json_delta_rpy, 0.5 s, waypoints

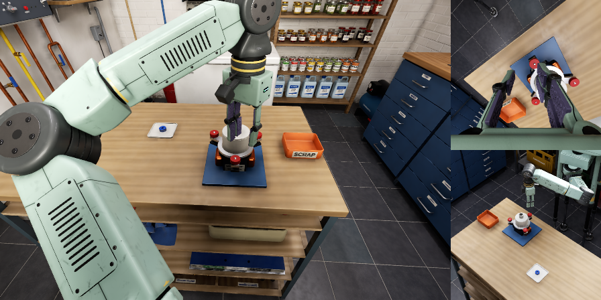R 609 -138 194, -1 0 -100, 76 65 -1, 39. Base. Camera 239 -17 475, 74 -16 -65, -21 -98 0

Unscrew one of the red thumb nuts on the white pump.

{"arm": {"position": {"x": 21.8, "y": 12.1, "z": -9.2}, "rotation": {"roll": 0.4, "pitch": -0.6, "yaw": -3.0}, "grip": 0.27}}
